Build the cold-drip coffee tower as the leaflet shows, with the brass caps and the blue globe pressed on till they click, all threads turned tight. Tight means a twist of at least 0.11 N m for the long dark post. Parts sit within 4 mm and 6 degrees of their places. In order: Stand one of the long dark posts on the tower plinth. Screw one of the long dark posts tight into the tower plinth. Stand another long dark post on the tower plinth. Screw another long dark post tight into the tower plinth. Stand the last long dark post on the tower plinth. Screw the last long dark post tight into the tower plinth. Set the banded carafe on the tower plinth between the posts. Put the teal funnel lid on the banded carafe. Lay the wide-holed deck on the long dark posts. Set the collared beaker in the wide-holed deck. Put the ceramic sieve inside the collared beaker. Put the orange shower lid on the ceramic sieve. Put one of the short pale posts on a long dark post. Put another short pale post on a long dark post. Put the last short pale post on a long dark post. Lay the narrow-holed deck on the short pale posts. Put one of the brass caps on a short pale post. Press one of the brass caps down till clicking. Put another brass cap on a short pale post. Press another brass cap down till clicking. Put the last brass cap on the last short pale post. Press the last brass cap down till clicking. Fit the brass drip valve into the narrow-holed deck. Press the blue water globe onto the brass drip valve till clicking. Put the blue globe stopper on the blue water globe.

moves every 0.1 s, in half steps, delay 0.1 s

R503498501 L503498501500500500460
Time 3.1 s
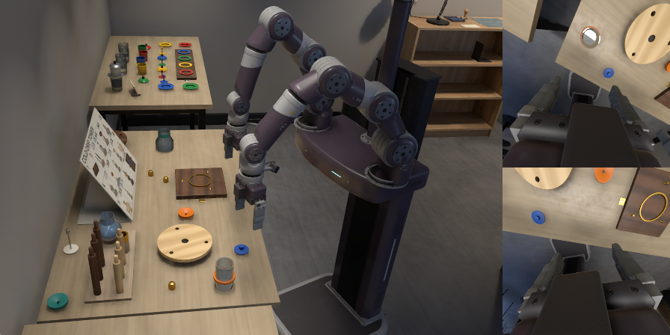C531 R497715611500600500451500587094e523594622 L506712534499600500451499587094e554605543

R522498502500498500500 L514500483500492500460
R551500506500494500500 L531502457500480500469
R566500507500492500500 L552504432500470500500
R563500506500492500500 L565504416500462500500
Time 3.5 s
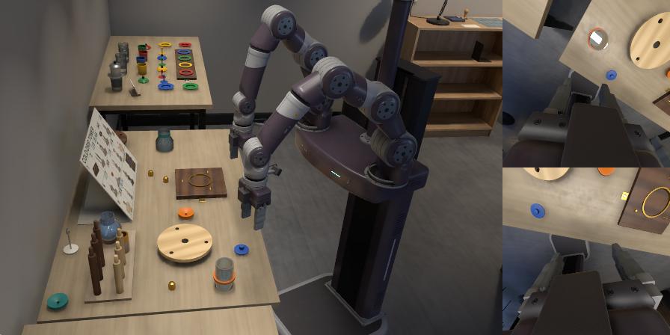C531 R504715612500600500449500586094e525593622 L510713528500600500443499582042e555604541

R543500503 L569506406500458500500
R519500501500498500500 L570508404500458500500
L568506405497458499500
L569506406497456499500
